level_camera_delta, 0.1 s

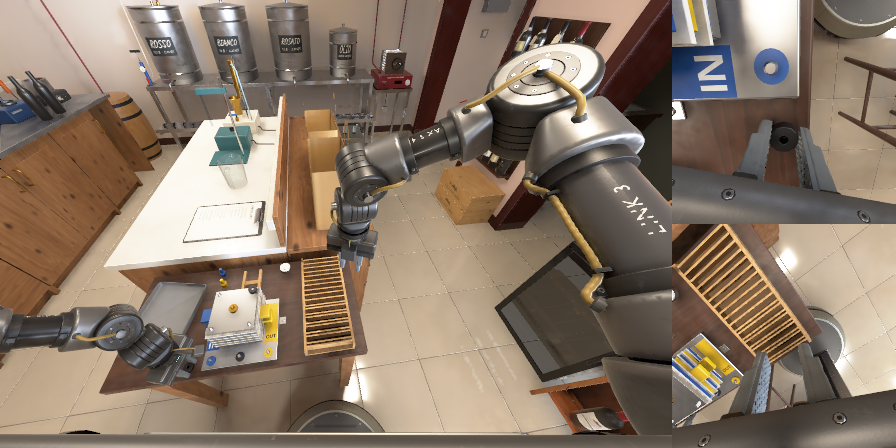R 37 495 333, 0 100 0, 97 0 -26, 30. L -439 776 158, 0 100 0, -12 0 -99, 25. Base. Head 0 46. Camera 1616, 0 72 70, 100 0 0

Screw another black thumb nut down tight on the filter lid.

R500500500 L511456508501484500475 B500500500 E500500
